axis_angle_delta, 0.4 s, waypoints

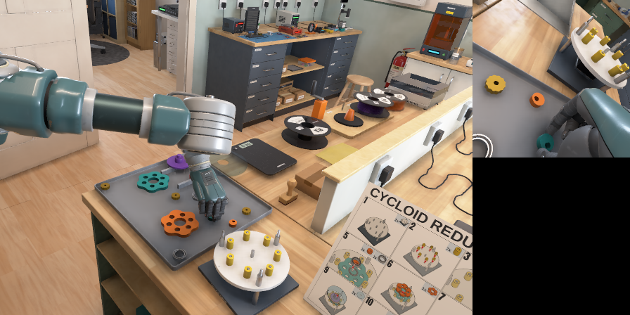R 496 -245 19, 1 0 -100, -17 -99 0, 9, tips 15 29 124, 15 62 125, 7 44 73, -10 41 65, -21 40 59. Base. Camera -46 -775 659, 65 56 -51, 70 -70 12

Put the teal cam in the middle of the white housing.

position: -0.1 -0.3 1.2; rotation: 0.98 0.19 0.06 0.1; gripper: 0.0; thumb: 0.2 1.6 -0.5; index: 0.3 -1.4 -0.4; middle: 0.0 0.0 -0.5; ring: 0.0 0.0 -0.4; little: 0.1 0.0 -0.3
